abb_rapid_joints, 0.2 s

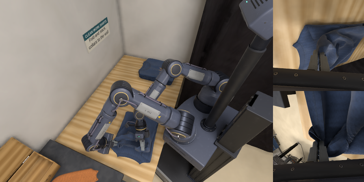R joints -53 82 16 71 14 41 17, 177 359 94, -47 36 -81, 40 -73 -56, 3. L joints 22 46 -48 90 37 72 -55, 322 461 95, -4 -51 -86, 44 -79 44, 4. Torso joints 580. Base. Camera -66 596 980, 51 -45 -74, -70 -71 -5
T_ROB_R: MoveAbsJ [-53.1,81.6,16.2,71.2,14.4,40.7,17.3], vmax, fine, tool0;
T_ROB_R: g_MoveTo 3.3;
T_ROB_L: MoveAbsJ [22.3,45.7,-48.3,90.0,36.7,72.2,-54.5], vmax, fine, tool0;
T_ROB_L: g_MoveTo 3.5;
Set_torso [580.1];
Set_base [0.0,0.0,0.0];

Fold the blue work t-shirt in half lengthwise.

T_ROB_R: MoveAbsJ [-53.4,83.3,16.1,69.4,14.3,41.6,17.2], vmax, fine, tool0;
T_ROB_R: g_MoveTo 0.0;
T_ROB_L: MoveAbsJ [23.9,47.0,-47.5,88.9,37.2,72.3,-55.3], vmax, fine, tool0;
T_ROB_L: g_MoveTo 0.0;
